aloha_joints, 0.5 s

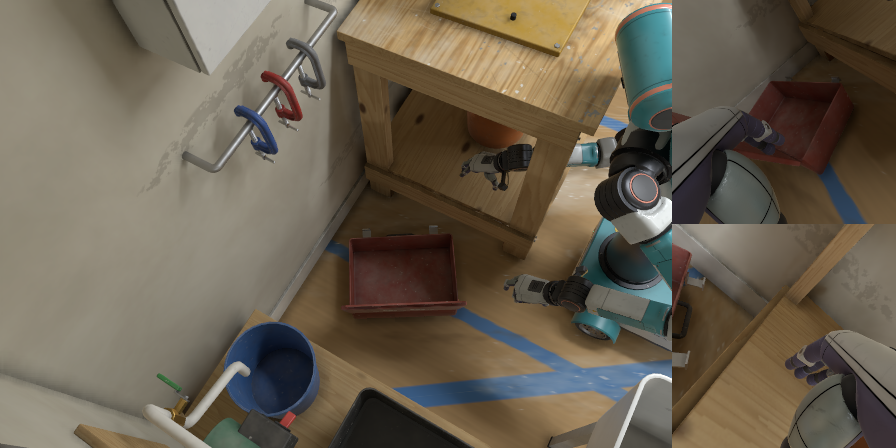R joints 21 1 -32 97 -22 -63 37, 520 0 294, 0 0 -100, 100 0 0, 93, tips 15 -10 122, 21 103 119, 4 105 123, -13 105 119, -28 101 98. L joints -45 18 17 132 24 -28 1, 232 305 351, 0 -1 -100, -100 0 0, 93, tips 15 8 122, 23 -102 120, 6 -103 123, -9 -32 80, -19 -33 71. Torso joints 52. Camera 235 950 2009, 32 -31 -89, -85 -52 -12
[-0.785, 0.316, 0.289, 2.306, 0.421, -0.496, 0.015, 1.00, 0.015, 0.008, 0.122, 0.023, -0.102, 0.120, 0.006, -0.103, 0.123, -0.009, -0.032, 0.080, -0.019, -0.033, 0.071, 0.361, 0.017, -0.565, 1.692, -0.385, -1.097, 0.642, 1.00, 0.015, -0.010, 0.122, 0.021, 0.103, 0.119, 0.004, 0.105, 0.123, -0.013, 0.105, 0.119, -0.028, 0.101, 0.098, 0.052]

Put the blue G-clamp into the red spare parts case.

[-0.725, 0.385, 0.400, 2.411, 0.600, -0.582, 0.165, 0.81, 0.015, -0.004, 0.122, 0.023, -0.094, 0.122, 0.006, -0.094, 0.123, -0.009, -0.031, 0.077, -0.018, -0.032, 0.070, 0.361, 0.017, -0.565, 1.695, -0.385, -1.099, 0.641, 1.00, 0.015, -0.010, 0.122, 0.021, 0.103, 0.119, 0.004, 0.105, 0.123, -0.013, 0.105, 0.119, -0.028, 0.101, 0.098, 0.052]
